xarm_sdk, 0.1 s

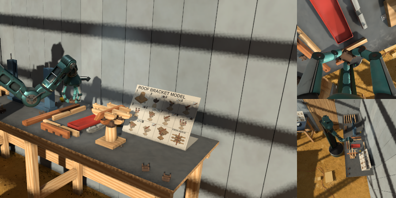R 489 248 186, 0 1 -100, -13 -99 -1, 34, tips 0 -23 152, 23 13 152, -24 14 152. Base. Camera 761 -1360 696, 10 95 -29, 99 -8 7
arm.set_servo_cartesian([488.6, 248.4, 186.2, -179.6, 0.0, -7.5])
arm.set_gripper_position(198)
arm.move_thumb(0.0, -23.1, 152.1)
arm.move_index(22.7, 13.1, 151.7)
arm.move_middle(-23.7, 13.7, 152.1)
base.move(0.0, 0.0, 0.0)

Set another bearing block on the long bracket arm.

arm.set_servo_cartesian([525.6, 216.5, 210.6, -179.7, -0.1, -17.3])
arm.set_gripper_position(111)
arm.move_thumb(0.0, -22.1, 151.8)
arm.move_index(15.6, 12.0, 149.5)
arm.move_middle(-16.1, 11.6, 149.4)
base.move(-0.3, 0.0, 0.0)
